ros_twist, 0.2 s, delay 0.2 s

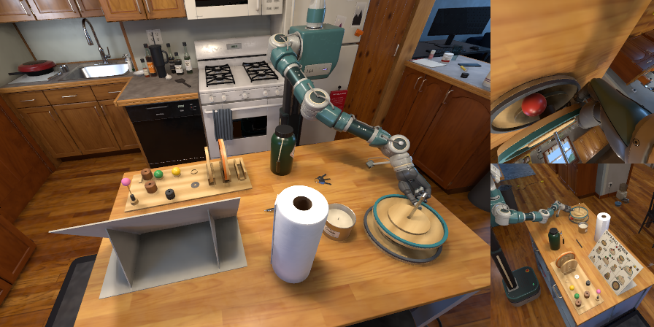R 772 81 60, 85 -47 -25, 21 73 -65, 0, tips -6 42 119, 21 41 122, 5 56 127, -10 43 55, -22 42 51. Base. Camera 1122 -534 667, -76 14 -64, 21 98 -4

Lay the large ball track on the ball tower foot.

twist: {linear: {x: -0.002, y: 0.000, z: -0.003}, angular: {x: 0.02, y: 0.02, z: 0.00}}
gripper: {position: 0.000}
thumb: {thumb_x: -0.080, thumb_y: -0.098, thumb_z: 0.047}
index: {index_x: 0.014, index_y: 0.038, index_z: 0.021}
middle: {middle_x: 0.003, middle_y: 0.063, middle_z: 0.036}
ring: {ring_x: 0.000, ring_y: 0.000, ring_z: 0.000}
little: {little_x: 0.000, little_y: 0.000, little_z: 0.000}
cmd_vel: {linear: {x: 0.000, y: 0.000}, angular: {z: 0.00}}
